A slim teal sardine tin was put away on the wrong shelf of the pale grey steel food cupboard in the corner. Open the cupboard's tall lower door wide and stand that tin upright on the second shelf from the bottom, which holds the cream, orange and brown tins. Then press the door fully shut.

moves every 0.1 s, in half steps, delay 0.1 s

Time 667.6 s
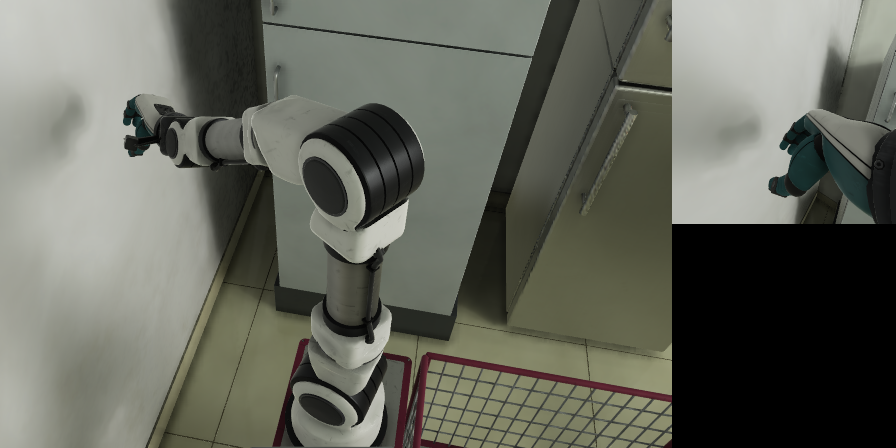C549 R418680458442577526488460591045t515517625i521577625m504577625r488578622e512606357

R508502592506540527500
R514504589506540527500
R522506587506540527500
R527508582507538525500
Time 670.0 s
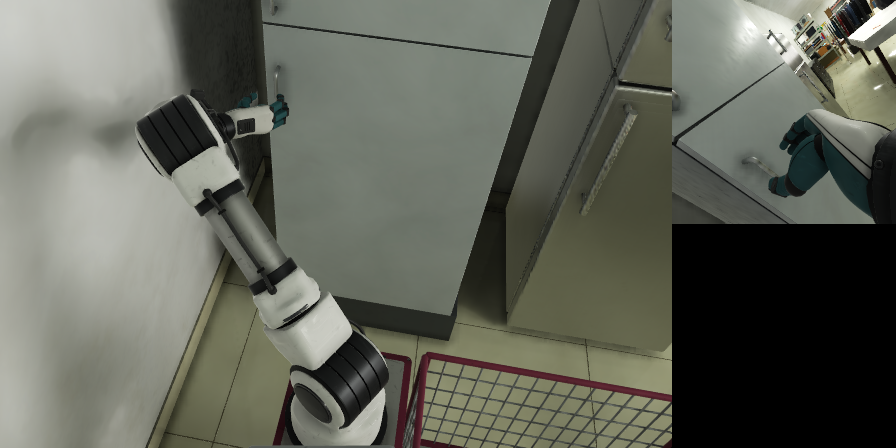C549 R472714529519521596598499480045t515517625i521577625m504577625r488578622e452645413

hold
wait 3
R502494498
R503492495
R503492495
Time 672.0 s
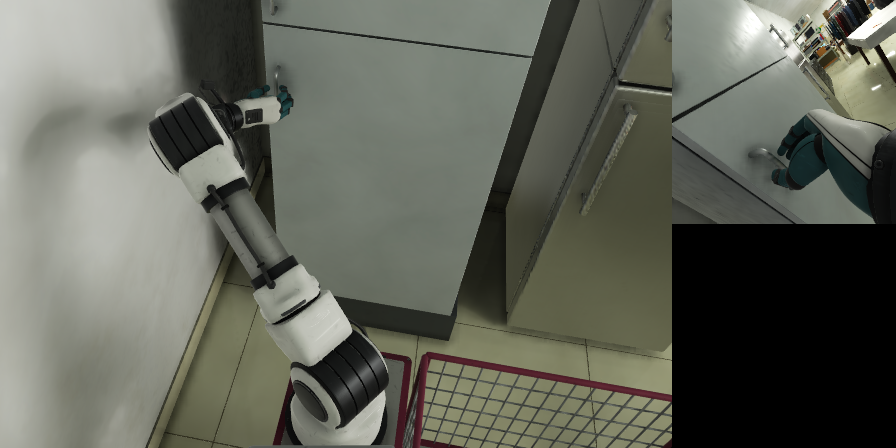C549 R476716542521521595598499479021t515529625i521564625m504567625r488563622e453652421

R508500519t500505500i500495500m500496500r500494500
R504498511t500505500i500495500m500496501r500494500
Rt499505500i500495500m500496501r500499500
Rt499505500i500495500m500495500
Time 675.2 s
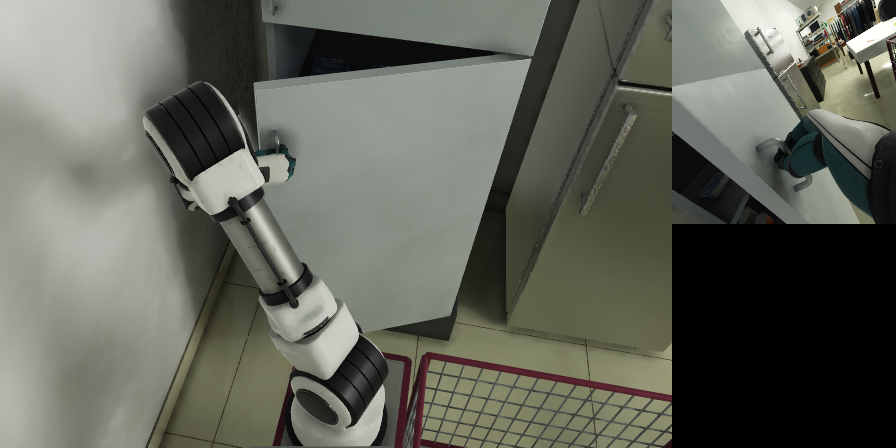C549 R481718487513540591599499486000t514547622i522551626m504550623r488555622e463624392

R520498439492500502500t507529484
R520498447495498503500
R519496451495498503500r501495498
R516498458t505528484
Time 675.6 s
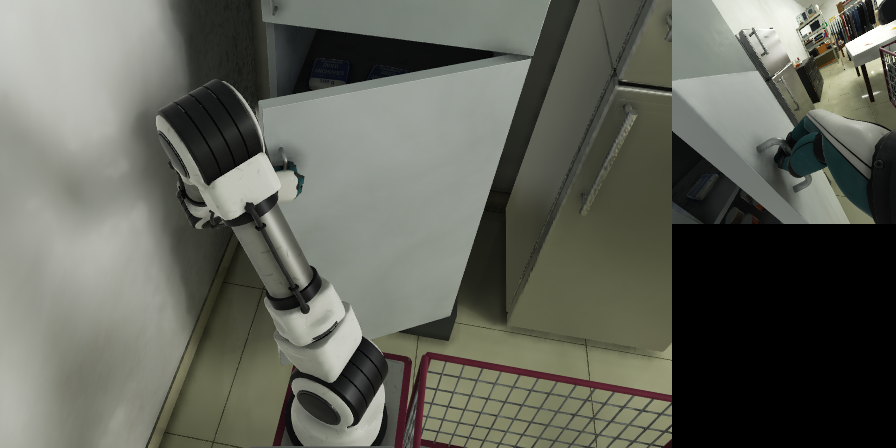C549 R485718475512543589599500487000t514548622i522551626m504550623r487555622e469619385

R513498465496500501500
R512498469496500501500
R511498473496500501500
R509496476
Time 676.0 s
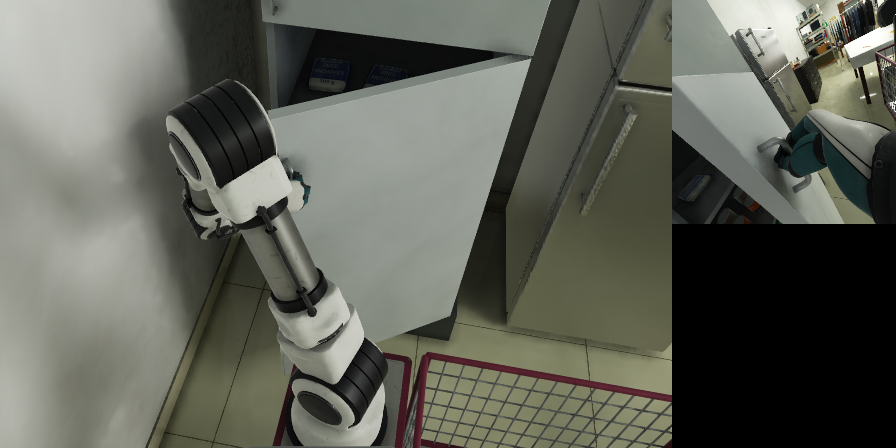C549 R488718468512545588599500487000t514548622i522551626m504551623r488555622e473616381

R508496480498498500500
R505498485
R504498487498500502500
hold
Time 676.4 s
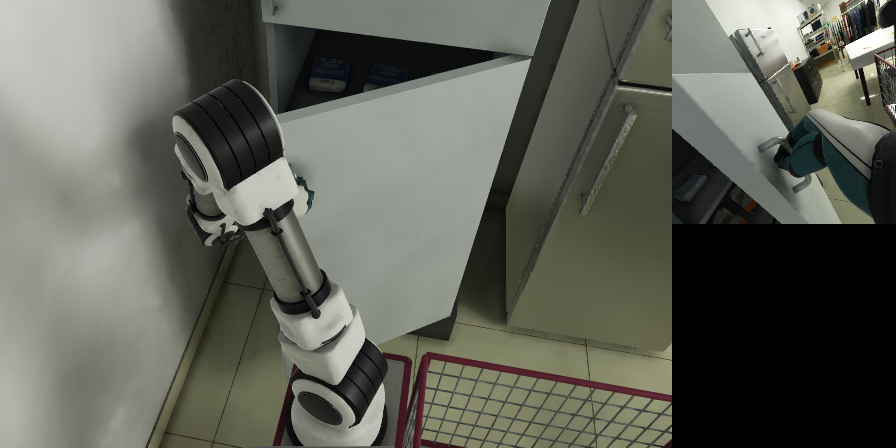C549 R490718465511546588599499488000t514548622i522551626m504551623r488555622e475615379

R501496494
hold
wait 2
R497496496t503515494i498490496m501497499r500497499
R498494492t500499500i500499500m500499500r500499500
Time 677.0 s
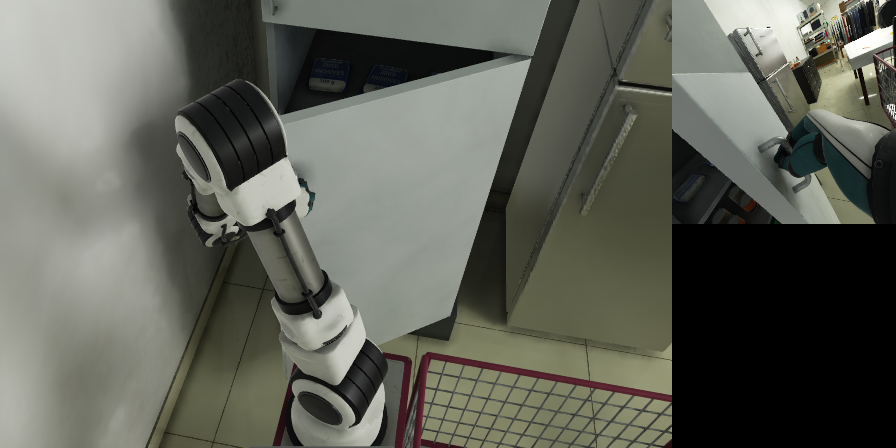C549 R490718464511547588599500488000t514548622i522551626m504551623r488555622e476614378

R498494490t500498500i500502500m500502500r500502500
R498492490t500496499i500503499m499504499r500504500
R496492491t500489501i500510500m500511501r500509499
R498492488t501477502i501519499m499523502r499523499
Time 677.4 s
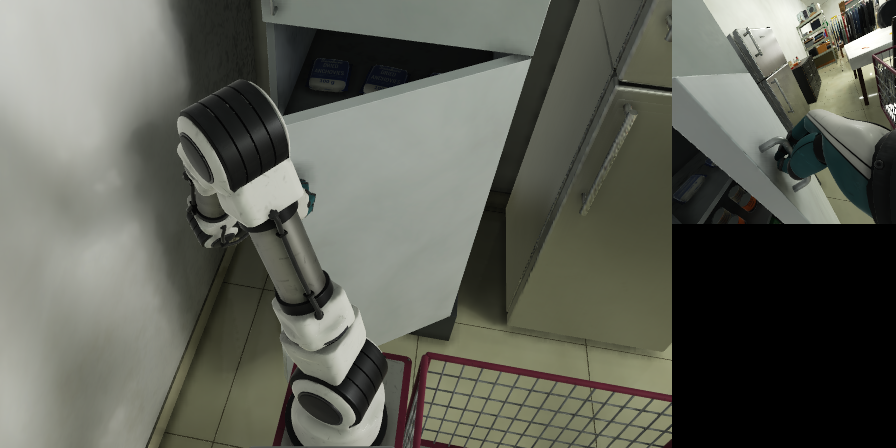C549 R490717462511547588599500488000t514545622i522555626m503554623r487561623e477614377

R498492488t502465503i500528500m500527503r500528497
R500490488500502500500t502450499i499532500m501537501r501533498
R498486482500506500500t502448493i498525500m501527500r501522499
R495484475500506500500t500475497m501517499r500512500
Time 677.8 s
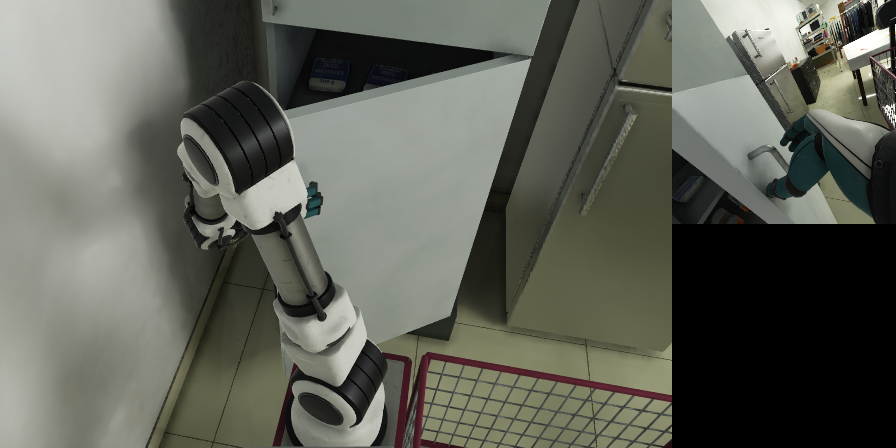C549 R489716460512547587599500487075t516501625i522590627m503591626r488595621e478613376

R492484471500506500500t499498500i500508499m500506499
R487488474500508500500t499509503
R470496484502506500500
R450508494504504499500t500504501
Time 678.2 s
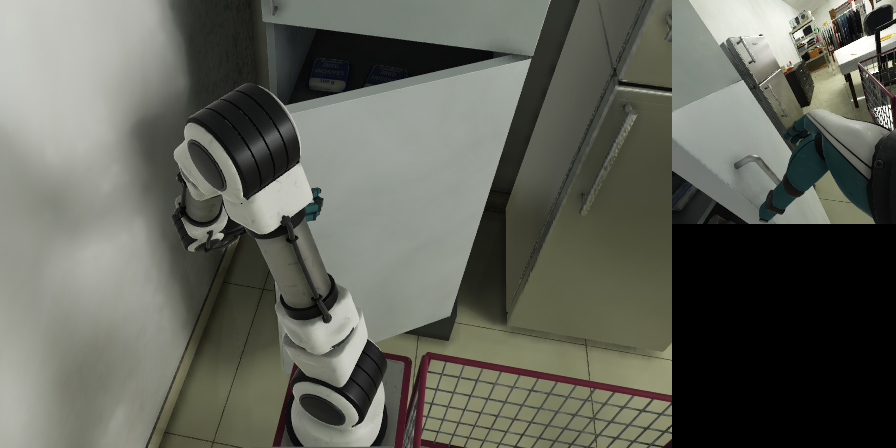C549 R487714455516547587598500482096t515489623i521601625m504602625r487602621e480612373

R433520503506502499500
R426526509506500499500e430534526
R424528509506500499500e432536526
R430526508506500499500
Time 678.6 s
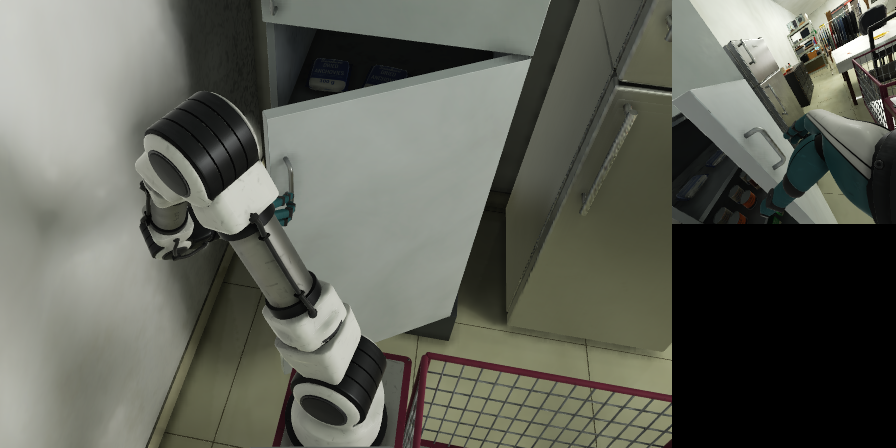C549 R472719456518543588598500480095t515492624i521602625m504602625r487602621e468617376

R444518507
R466510503502500502500
R484502501
R496498499
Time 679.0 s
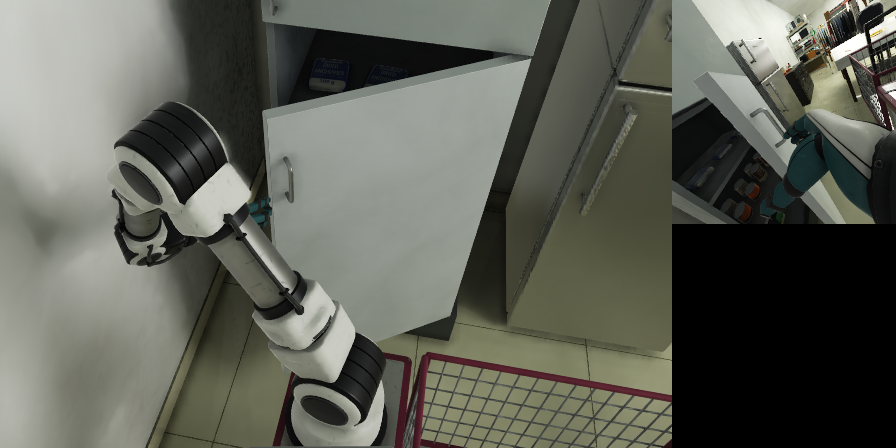C549 R461723457518541589598500480095t515492624i521602625m504602625r487602621e457623379

hold
hold
R502498498
hold
R502498498
R502498498
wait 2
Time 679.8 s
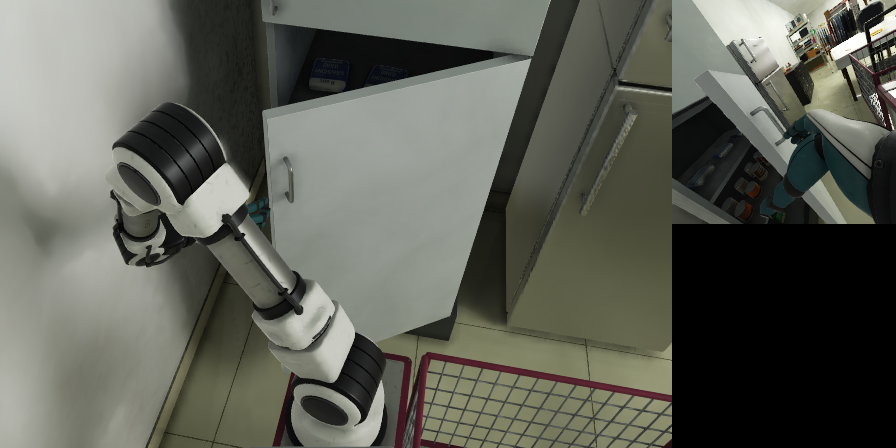C549 R461723457518541589598500480095t515492624i521602625m504602625r487602621e457623379

R495498507498502500500
R486500521494506501500
R472502544486512503500
R466502562483518506500
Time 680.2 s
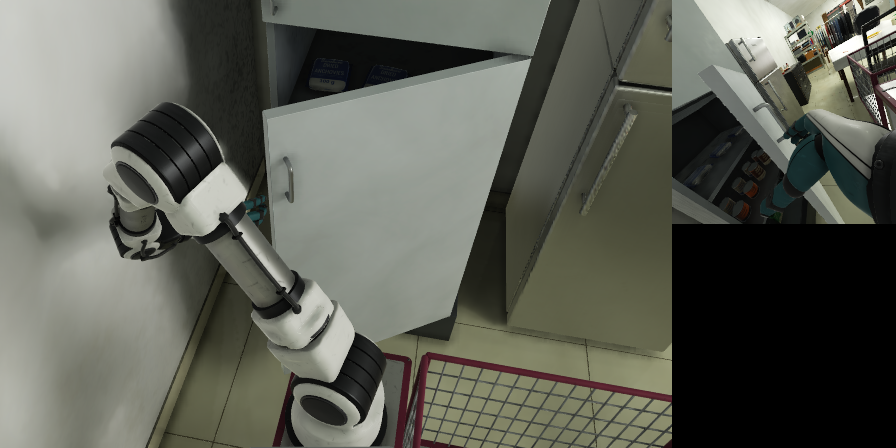C549 R459724461520544587597500477095t515492624i521602625m504602625r487602621e456624381

R471504579483522506500
R485506589487526505500
R508508592493526504500
R527510593498526500500
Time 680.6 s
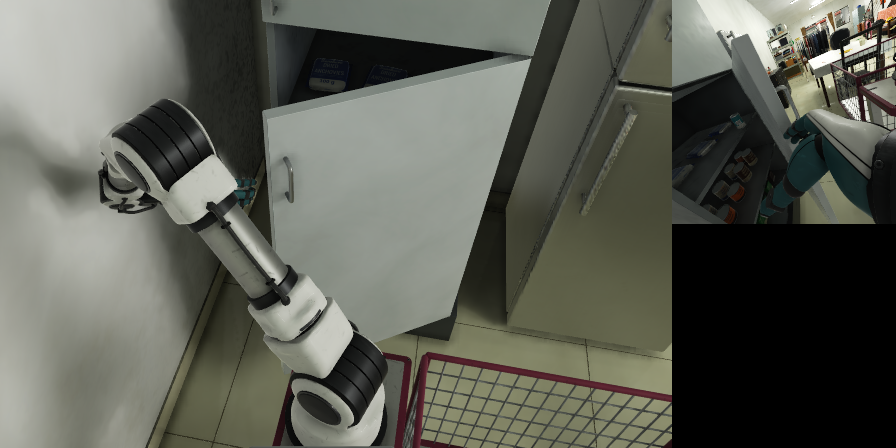C549 R454726478534555576592499460095t515492624i521602625m504602625r487602621e451632393

R541510590502528500500
R547510582504530499500
R553504563504532499500
R562502545504536497500
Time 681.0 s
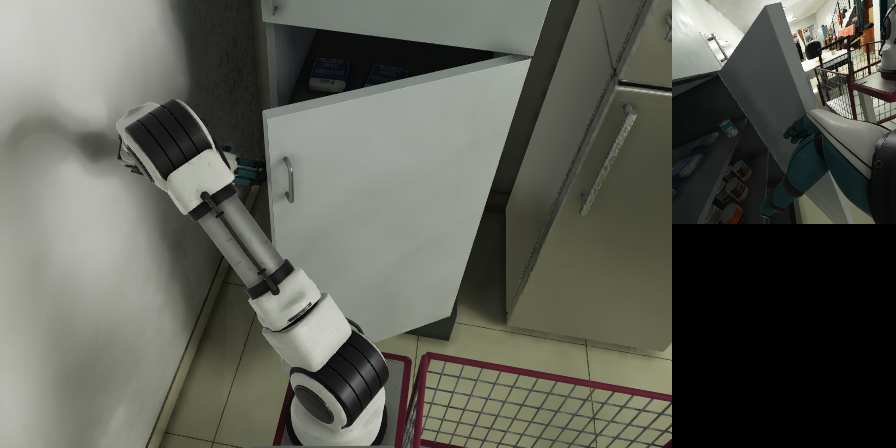C549 R463729497550554567580499440095t515492624i521602625m504602625r487602621e449644409

R567502527504538497500
R573502518502540498500
R572500512502540498500
R576498511502540498500
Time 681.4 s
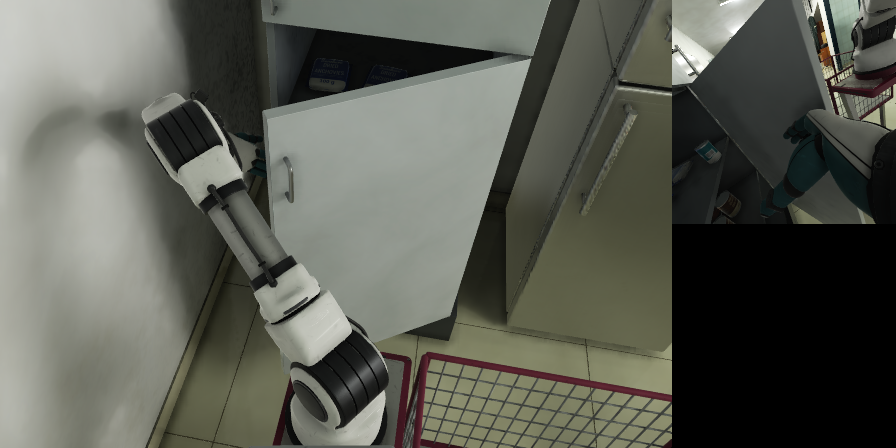C549 R478730502569552551560499420095t515492624i521602625m504602625r487602621e452653421

R574500512502540500500
R574500512502540500500
R569498507502534498500
R565498497502528498500
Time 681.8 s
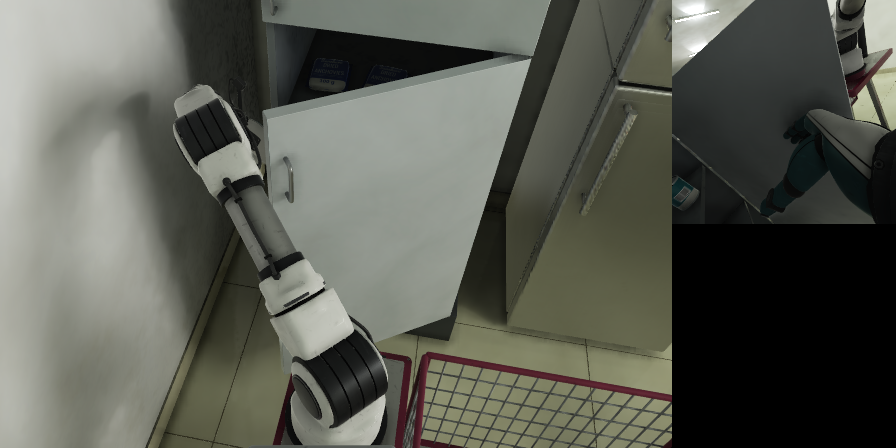C549 R494730505581551529534500406095t515492624i521602625m504602625r487602621e459661432

R552498485502518500500
R544496475500508500500
R540494463500500500500
R536494456500494500500
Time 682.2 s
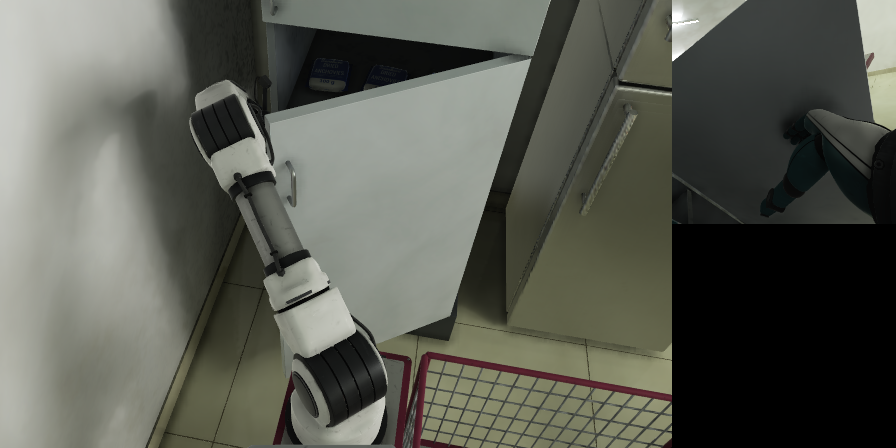C549 R505730501584551520523500403094t515492624i521602625m504601625r487602621e464661436

R538490445500490500500m501502500
R545490438500488500500
R550490433500486500500
R554492432500486500500
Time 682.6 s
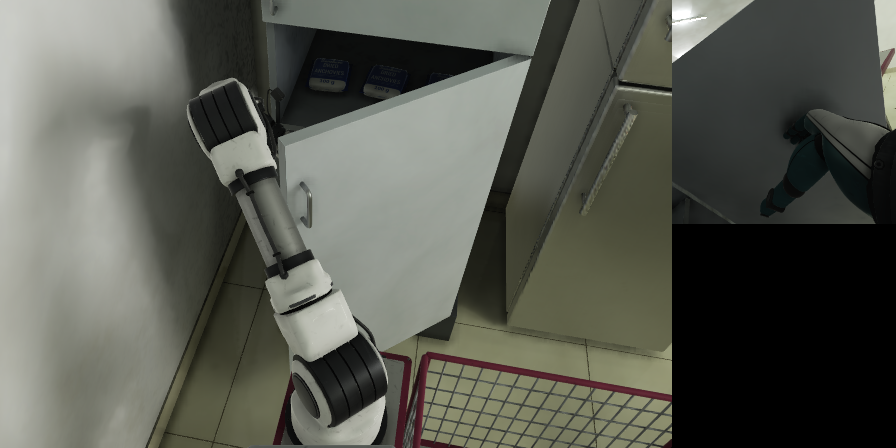C549 R514729490582550526530500405094t515492624i521602625m504601625r487602621e466650429

R556492432500486500500
R560492433500486500500
R559490439500484500500m500502500
R560490441500484500500m499500500
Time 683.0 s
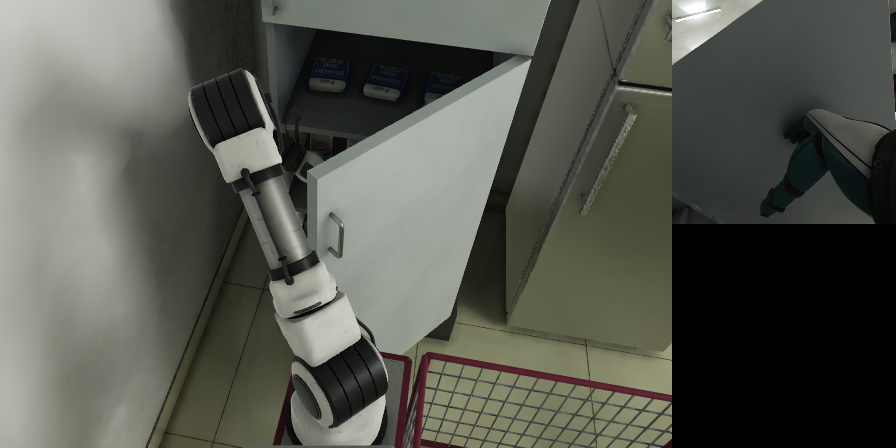C549 R526728477579550536541500409095t515492624i521602625m504602625r487602621e470638419

R560490443500486500500
R562490445500486500500
R561492449500486500500m501500500
R558492454500488500500
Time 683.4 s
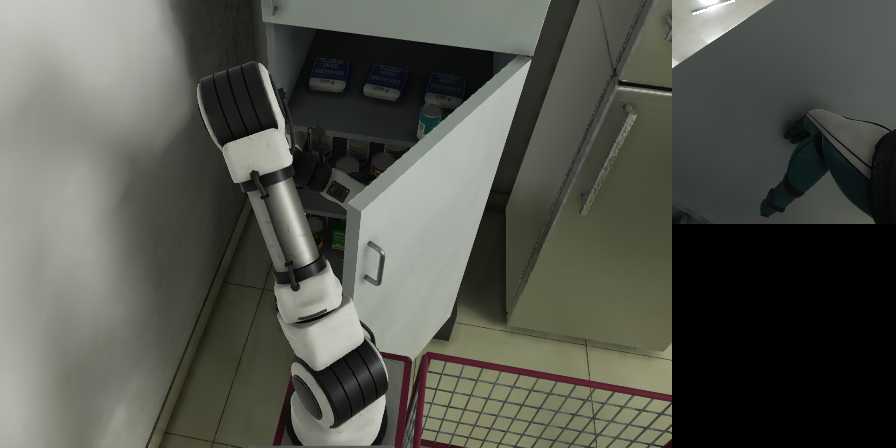C549 R539727466574550545552500414094t515492624i521601625m503601625r487602621e475629411

R553492461500488500500
R550492463500488500500
R543494469500490500500
R538494474500492500500
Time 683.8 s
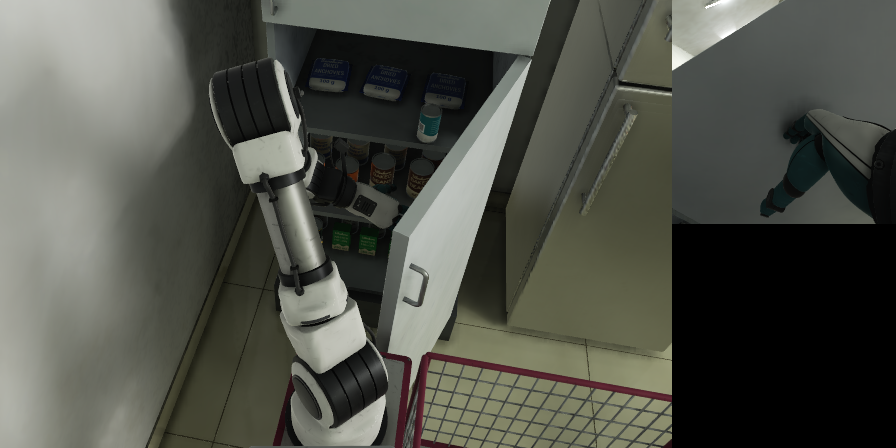C549 R550726458570550551559500419094t515492624i521601625m504602625r487602621e480624405

R531494480500494500500
R529494482500494500500
R524494485
R520496486500496500500
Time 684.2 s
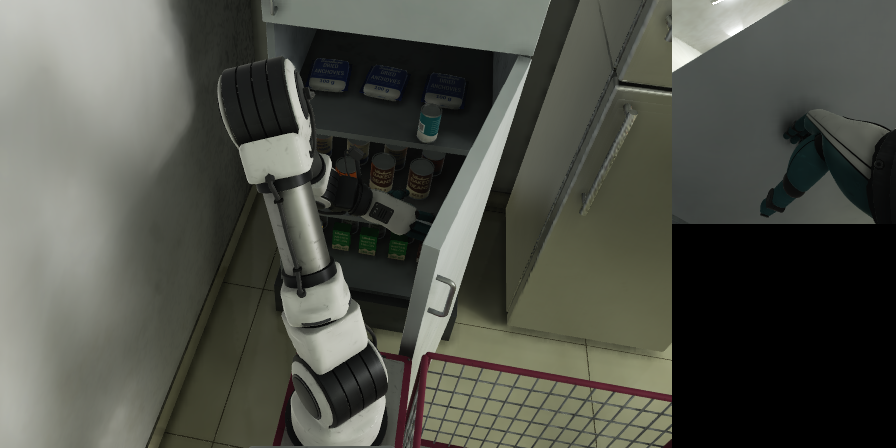C549 R556725455567550555563500422094t515492624i521601626m504602625r487602621e483621403

R516496489500496500500
R514496491
R511496494
R507496494500498500500
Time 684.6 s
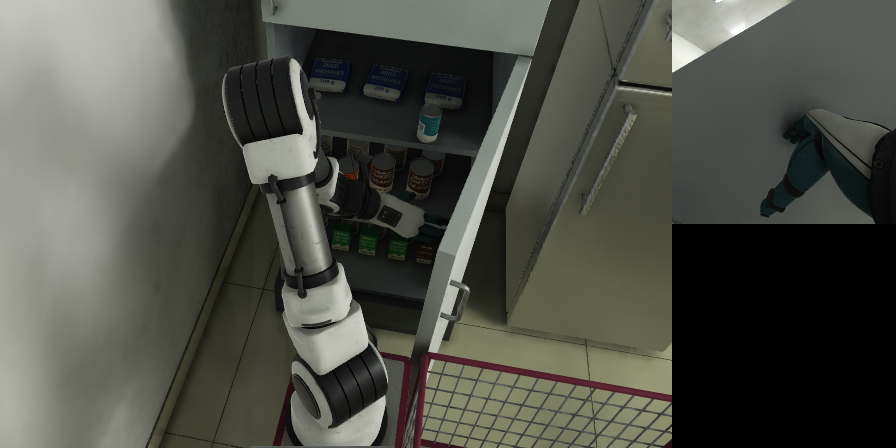C549 R559725453566550556565500424094t515492624i521601625m504602625r487602621e485620402

hold
hold
hold
R502498508502498500500t500504501i500499500r500497500
R504500520502494500500t500510502i500495501m500498500
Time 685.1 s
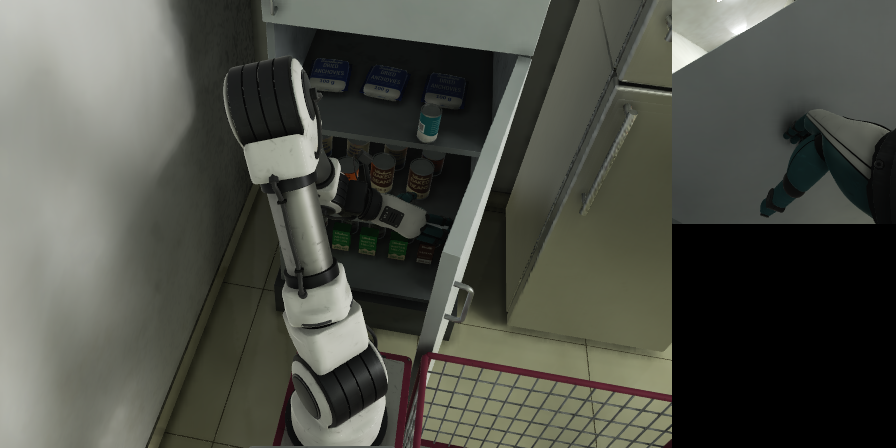C549 R560725453566550556565500424094t515492624i521601625m504602625r487602621e486620401

R506500540502488502500t500505501i500498501m500499500
R506500558504484501500t500510501i500495501m500497500
R505502575506480499500t500496499i500501499m499500500
R503506585508476498500t500502500i500498500m500498500
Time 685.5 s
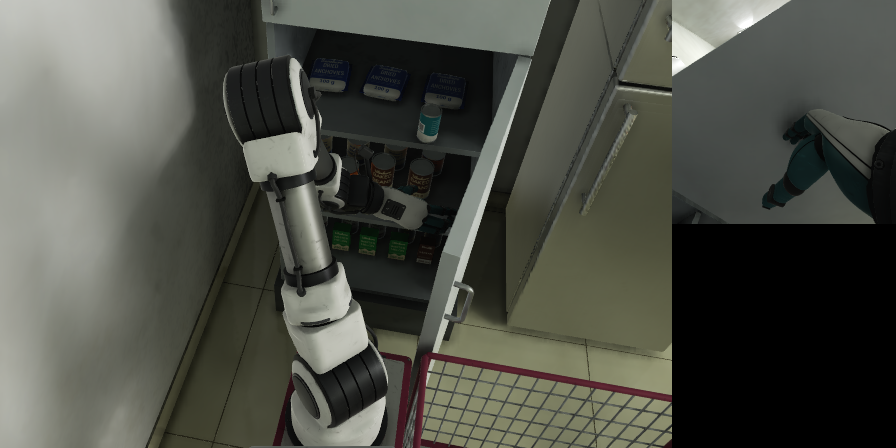C549 R560725462561549562571501430084t515500626i521598627m504600625r487599621e485622404

R504508589506474501500t500494499i500502499m500499500
R504506589506476501500
R503506587506476499500
R503510587506476499500
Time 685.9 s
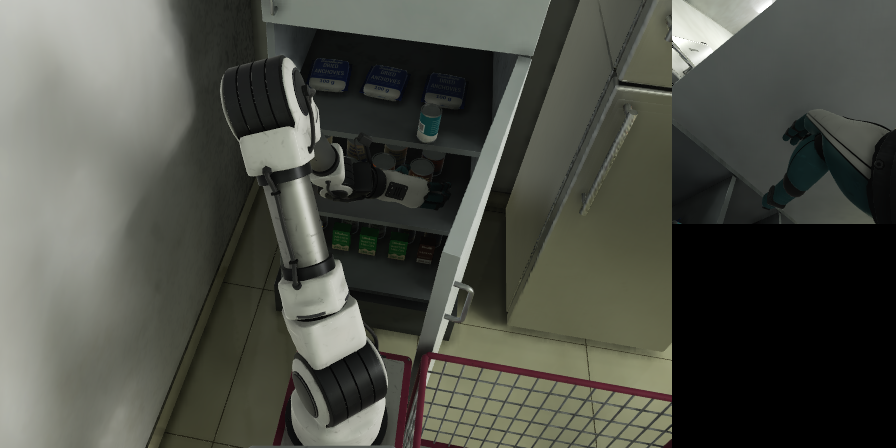C549 R560727481549546574582504443086t515497625i521597626m504599625r487599621e483627412

R507512584508478498500
R511512584508478498500
R514514581507478496500
R518514578507480494500
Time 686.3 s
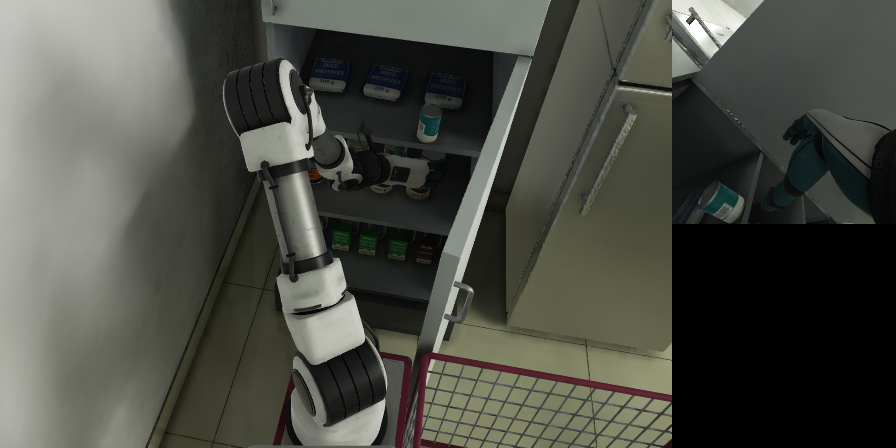C549 R560730501537541583590505457087t515496625i521598626m504599625r487599621e483635422

R522514579509480494500
R527512574513482493500
R531508563513486491500
R531506553513488491500
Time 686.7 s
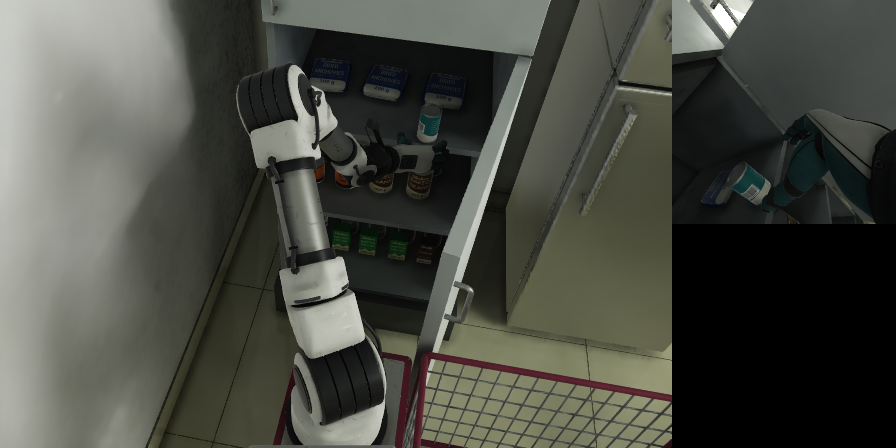C549 R564734519526534590596503471087t515496625i521598626m504599625r487599621e486644433

R524502536509490494500
R514498520507494496500
R507496507
R504496501
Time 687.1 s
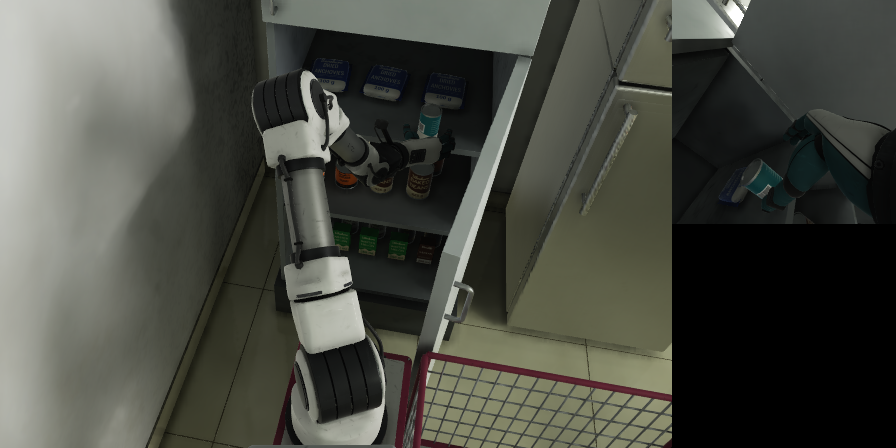C549 R568735528522527594597500477087t515496625i521598626m504599625r487599621e490650439

hold
hold
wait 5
R502496502t500502500i500499500m500499500r500496500
R504498507t500514502i500492501m500496500
